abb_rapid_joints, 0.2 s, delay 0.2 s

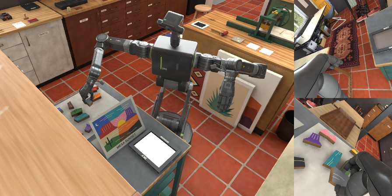R joints 104 96 -113 114 53 -52 55, 409 -501 825, 0 0 -100, 92 -39 0, 18, tips 15 23 124, 15 68 125, 6 45 63, -10 42 56, -22 42 51. L joints 111 97 -69 135 91 -87 39, 329 363 1042, 0 0 -100, -100 0 0, 96, tips 15 12 123, 21 -106 124, 4 -106 125, -13 -107 122, -28 -104 102. Torso joints 224. Base. Camera 1330 267 1913, -69 -24 -68, -34 94 1
T_ROB_R: MoveAbsJ [104.5,96.5,-112.6,114.5,52.8,-52.3,55.3], vmax, fine, tool0;
T_ROB_R: g_MoveTo 18.3;
T_ROB_R: Set_thumb [14.9,22.9,124.1];
T_ROB_R: Set_index [14.9,67.5,125.2];
T_ROB_R: Set_middle [6.5,44.8,63.1];
T_ROB_R: Set_ring [-9.7,41.9,56.1];
T_ROB_R: Set_little [-22.0,42.1,50.5];
T_ROB_L: MoveAbsJ [110.5,97.1,-69.2,135.2,90.8,-87.2,38.6], vmax, fine, tool0;
T_ROB_L: g_MoveTo 96.0;
T_ROB_L: Set_thumb [15.1,12.0,123.1];
T_ROB_L: Set_index [21.1,-105.7,124.2];
T_ROB_L: Set_middle [4.0,-106.2,125.3];
T_ROB_L: Set_ring [-12.5,-106.9,121.6];
T_ROB_L: Set_little [-28.1,-104.4,102.2];
Set_torso [224.0];
Set_base [0.0,0.0,0.0];

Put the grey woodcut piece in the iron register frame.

T_ROB_R: MoveAbsJ [111.0,82.5,-99.9,119.9,57.3,-91.3,85.9], vmax, fine, tool0;
T_ROB_R: g_MoveTo 2.8;
T_ROB_R: Set_thumb [15.9,38.4,120.3];
T_ROB_R: Set_index [17.0,52.9,121.3];
T_ROB_R: Set_middle [6.5,44.9,63.1];
T_ROB_R: Set_ring [-10.8,42.8,55.2];
T_ROB_R: Set_little [-21.6,42.1,50.4];
